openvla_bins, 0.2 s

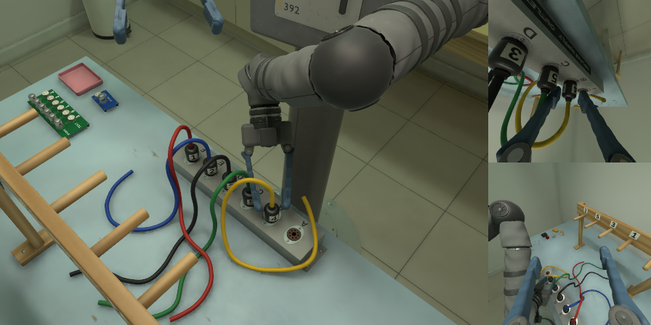R -107 -193 599, 22 96 -17, -95 18 -25, 124. L 56 81 846, 8 99 7, 100 -8 2, 38. Camera 786, -1 -63 -77

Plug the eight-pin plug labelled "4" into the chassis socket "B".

128 128 128 128 128 128 255 131 105 129 128 128 128 78
